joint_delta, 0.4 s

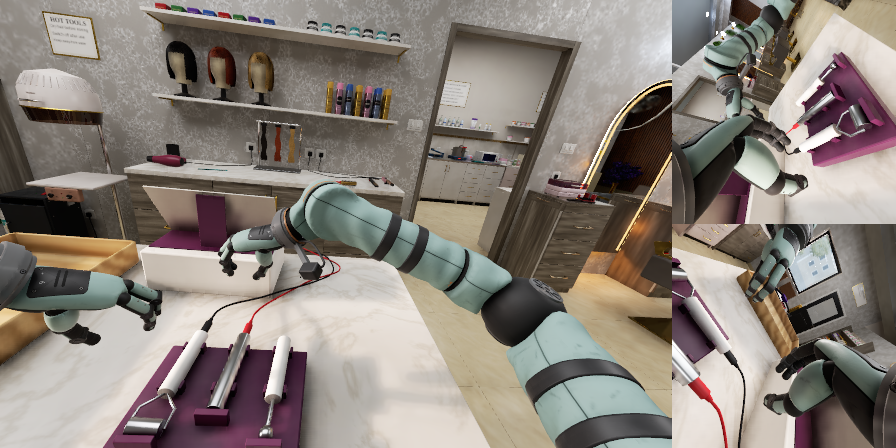R joints 99 55 -54 90 107 -63 1, 638 -43 1027, 36 13 -92, 32 92 25, 30, tips 12 18 104, 20 61 105, 5 61 105. L joints 87 67 -41 108 118 -75 -3, 553 107 1016, 33 -8 -94, -16 98 -14, 43, tips 13 -11 104, 20 -67 105, 5 -68 105. Torso joints 136. Base. Camera 234 -34 1281, 86 -37 -36, -36 -93 10

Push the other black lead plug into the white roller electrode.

done
